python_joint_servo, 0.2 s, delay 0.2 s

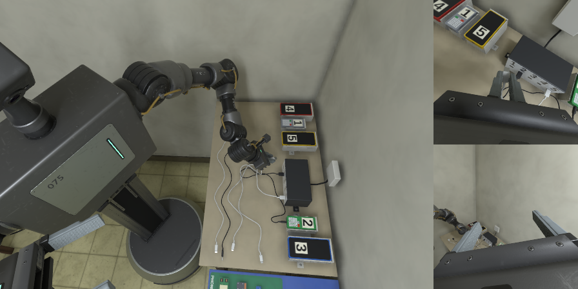R joints 100 51 -48 142 -42 -7 -71, 389 -67 746, 36 93 -7, 86 -30 41, 110. L joints -4 60 -42 118 18 -85 93, 379 505 128, 37 55 -74, 82 -57 -1, 15. Torso joints 914. Base. Camera 569 10 1104, -37 36 -86, 78 62 -7
right.servo_j([1.741, 0.889, -0.833, 2.482, -0.740, -0.121, -1.242])
right.gripper.move(0.110)
left.servo_j([-0.069, 1.041, -0.726, 2.055, 0.306, -1.480, 1.632])
left.gripper.move(0.015)
torso.move(0.914)
base.move(0.000, 0.000, 0.000)

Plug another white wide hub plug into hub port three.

right.servo_j([1.741, 0.889, -0.833, 2.480, -0.740, -0.120, -1.243])
left.servo_j([-0.199, 0.808, -0.312, 1.929, -0.078, -1.176, 1.366])
left.gripper.move(0.000)
